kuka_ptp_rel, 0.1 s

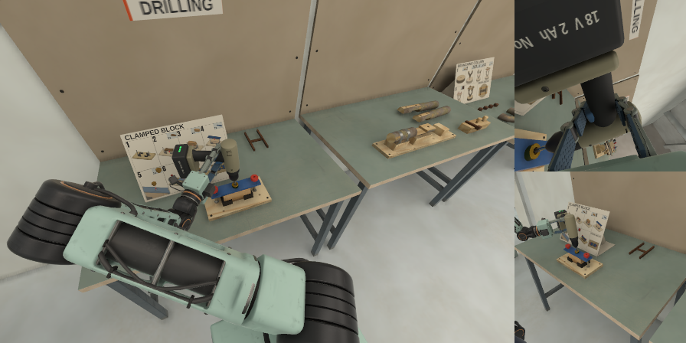R joints -58 67 -31 111 88 -68 91, 595 22 257, 74 -66 12, -14 2 99, 53. Torso joints 421. Base. Head -21 46. Camera -7 107 779, 65 -25 -72, -36 -93 0

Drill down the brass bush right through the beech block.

PTP_REL {A1 0.00, A2 -0.04, A3 -0.02, A4 0.10, A5 -0.04, A6 0.03, A7 0.11}
GRIP(25.0)
